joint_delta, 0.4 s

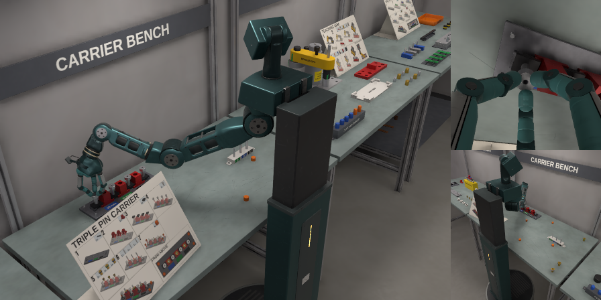R joints -40 58 58 26 -85 143, 516 427 87, 0 0 -100, -13 -99 0, 14, tips 0 -15 152, 13 7 152, -14 8 152. Torso joints 630. Base. Camera -882 1165 1174, 59 -62 -52, -73 -69 -1

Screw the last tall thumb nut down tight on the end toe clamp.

R494489534457507575499t500499500i501500500m502499500 B500500500
